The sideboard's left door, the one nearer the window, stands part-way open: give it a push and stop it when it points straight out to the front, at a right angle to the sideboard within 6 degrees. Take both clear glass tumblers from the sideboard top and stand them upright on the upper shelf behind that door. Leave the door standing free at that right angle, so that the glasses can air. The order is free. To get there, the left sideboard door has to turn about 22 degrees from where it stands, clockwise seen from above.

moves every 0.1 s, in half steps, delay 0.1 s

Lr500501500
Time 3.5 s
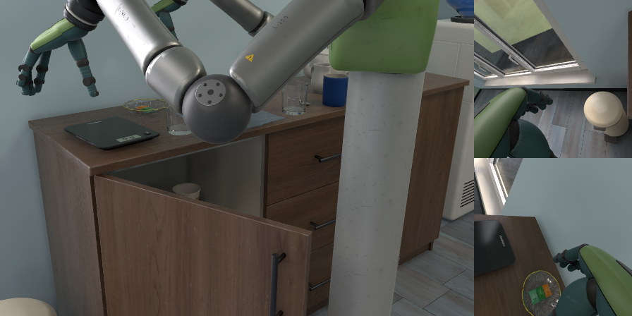C521 R451552602499600501402499520096t515488623i521606624m504606625r487607622l472604602e542550621 L427554479500600501598500480096t515512623i521394624m504394625r487393622l472396602e500547417

L503504500500498500500t500494501i500506501m500506500r500506500l500504502
L508510500501494501500t500489501i500511501m500512500r500512500l500509504
L520522499503488503500t500489501i500512501m500512500r500512500
L532534497506480503500t500487500i500512500m500512500r500512500
L545546495509474503500t500488500i500511500m500512500r500511500l501505503
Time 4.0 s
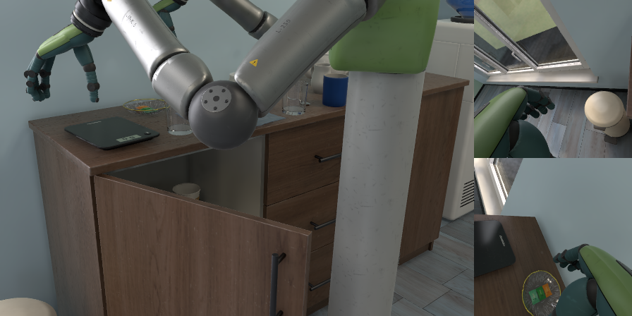C521 R451552602499600501402499520096t515488623i521606624m504606625r487607622l472604602e542550621 L430558479499600502599501486080t515501624i521406626m504405625r487405622l472404606e503549416

L555554497512468505500t500487501i500506501m500503500r500506500l501506503
L561558496510466507500t500498500i500501500m500501500r500501500l501508503
L566560496510466507500t500498500i500501500m500501500r500502500
L568558495510464504500t501483498i500510499m500507499
L568556495510464504500t500500499i500500499m500502500
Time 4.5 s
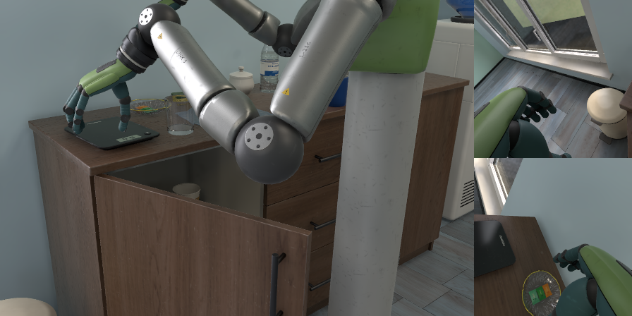C521 R451552602499600501402499520096t515488623i521606624m504606625r487607622l472604602e542550621 L445572478492599511598506517062t515490625i521414626m504413625r488413622l473413610e519560413

L569554496510464504500t500495500i500503500m500503500
L571552495510464504500t499510500i500496500m500499500
L569548496509464503500e568528509
L571548497508464500500e566526512
L572544496508464500500e569524517
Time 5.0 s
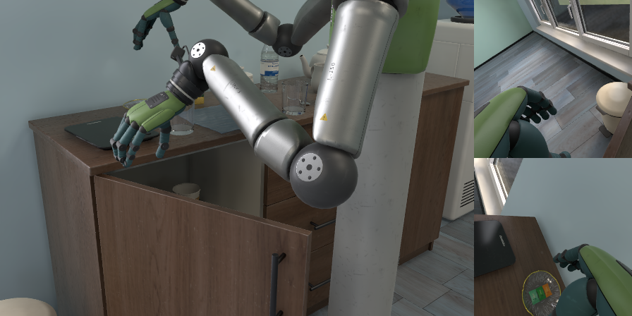C521 R451552602499600501402499520096t515488623i521606624m504606625r487607622l472604602e542550621 L464586477484597516586506550058t515489624i521416625m504416625r488415622l473413610e538570415

L572542496507464501500e570522519
L573540497507464501500e570520521
L572538499507464501500e570516524
L566534499506466500500e563512523
L558530499504470498500
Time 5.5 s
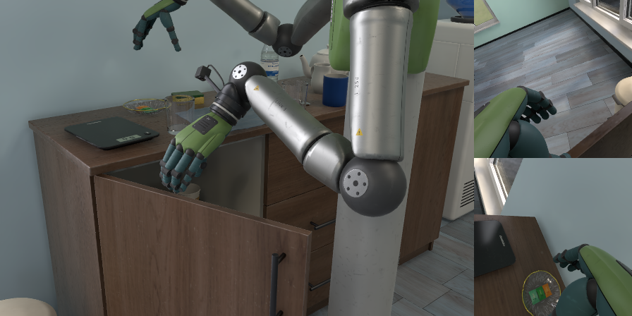C521 R451552602499600501402499520096t515488623i521606624m504606625r487607622l472604602e542550621 L483597476477596517564502576060t515491624i521416625m504415625r488415622l473413610e557575420

L544522500503478500500
L528514499503486500500e539506520
L514506499500494500500e526504516
L506502500500498500500
hold
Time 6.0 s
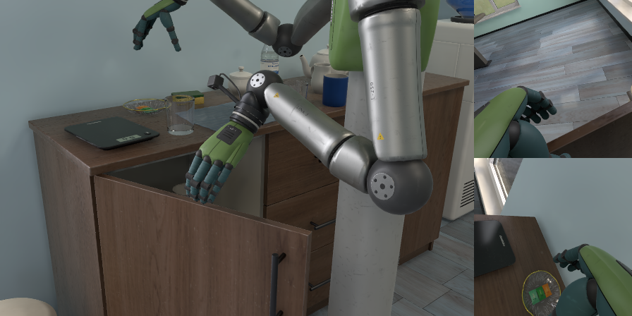C521 R451552602499600501402499520096t515488623i521606624m504606625r487607622l472604602e542550621 L492601476475596515552500585060t515491624i521416625m504415625r488415622l473413610e569577425

hold
Lt500498500i500501500l500499500
L499508501499500499500t500493500i500506500m500506500r500506500l500505500
L499520501498498496500t500487500i500512500m500511500r500512500l500511500
L499536501495498493500t500488500i500512500m500512500r500512500
L497546500494498492500t500490500i500511500m500511500r500511500l499509499
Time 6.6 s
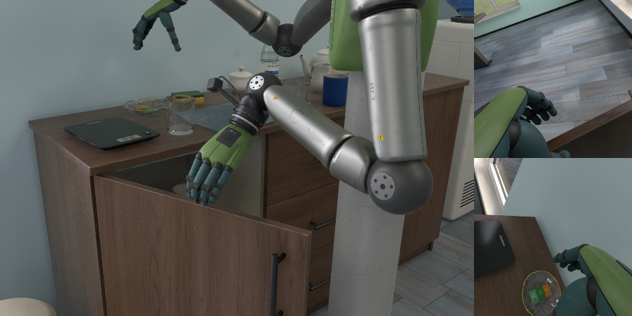C521 R451552602499600501402499520096t515488623i521606624m504606625r487607622l472604602e542550621 L492603476476596515552500586049t515485624i521421625m504420625r488420622l473418610e569577426

L496546499494500489500t501497500i500502500m500501500r500505500l499506500
L496540496494502489500t502483496i500509498m500504499r500504500l500505500e487502502
L494526492494504492500t500499500i500502500m500503500
L490514485494508492500t500494499i500505499m500503500
L481506471494512492500t501481494i500510497m500505499r500504500l500504500
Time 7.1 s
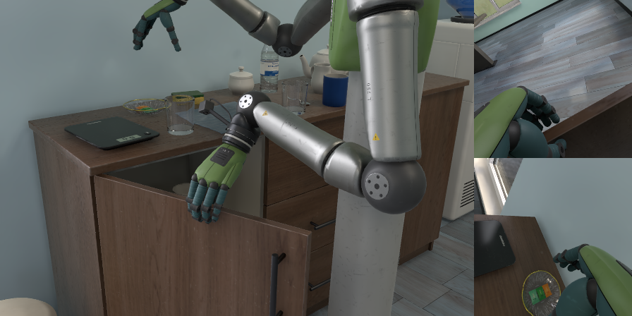C521 R451552602499600501402499520096t515488623i521606624m504606625r487607622l472604602e542550621 L491614475484598509552500585024t516471623i521434624m504430624r488431622l473429609e567578427

L472500463495518493500t503468487i499518494m500509497r500505500l500506500
L463498452495522493500t503474490i499512496m500507498r500505500
L455498445495524493500t500509502i500493502m500497501r500497500l500498500
L456498448496524496500t500512503i501492502m500495502e468470440
L456498454496524496500t500514503i501492502m500495502
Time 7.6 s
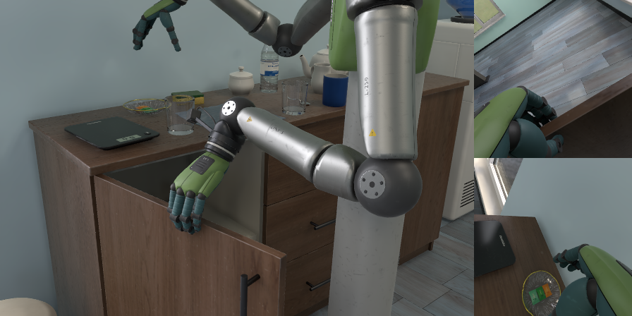C521 R451552602499600501402499520096t515488623i521606624m504606625r487607622l472604602e542550621 L483615464493600507566500575014t515466622i520437624m504436624r488435622l473434610e562574417

L463498463497520497500t500506501i500497501m500498501
L471500473499516499500t500499500i500501500
L481500482499510499500m500501500
L488500489500506500500
L496500496500504500500
